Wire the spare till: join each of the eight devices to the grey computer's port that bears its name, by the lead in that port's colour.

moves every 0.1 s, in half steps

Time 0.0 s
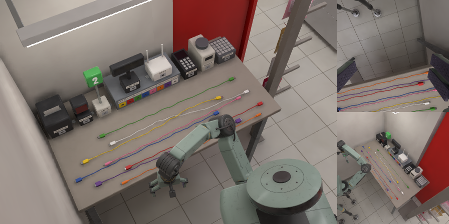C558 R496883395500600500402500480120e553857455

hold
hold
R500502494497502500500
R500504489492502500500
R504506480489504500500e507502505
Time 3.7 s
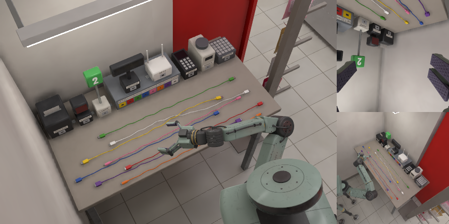C558 R493874452416548527471504404120e622876465

R586578546466548460500e524474475
R585566533472544464500e519476477
R583556524474542466500e516476479
R574548518480538470500e512478483
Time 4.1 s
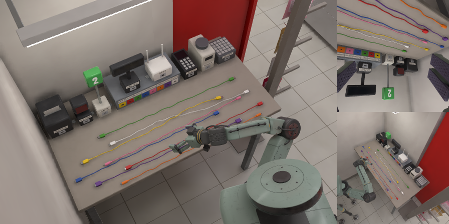C558 R510887458441572537443496418120e628873461

R567540514484534474500e509478483
R558530509488528478500e508482485
R549522506489522483500e506486489
R538516503492518486500e503488492
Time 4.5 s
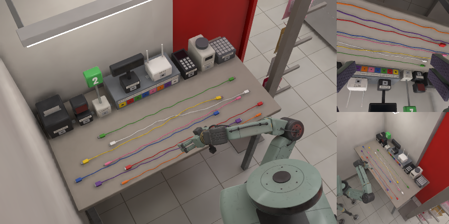C558 R522893460460582540428498430120e630870458

R527512502495512488500e500490494
R515506502496508493500
hold
hold
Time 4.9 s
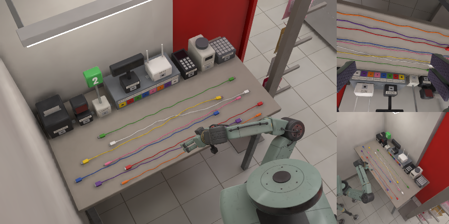C558 R525894460465585540425500434120e630868457

hold
B501501499
B505505497
B511511495
B517517492
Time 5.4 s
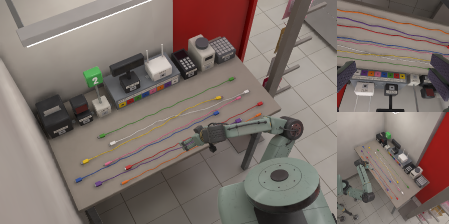C558 R523894463465585540424500435120e629868458

B522523489
R500502500 B527528485
B531532483
B535535481
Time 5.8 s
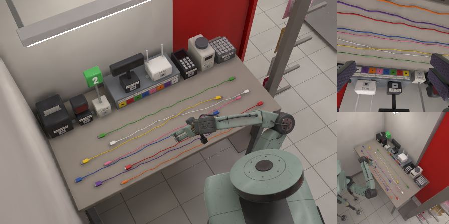C558 R515895475467585541422500438120e621868465

B539538480
B541541479
B543543478
B542543478
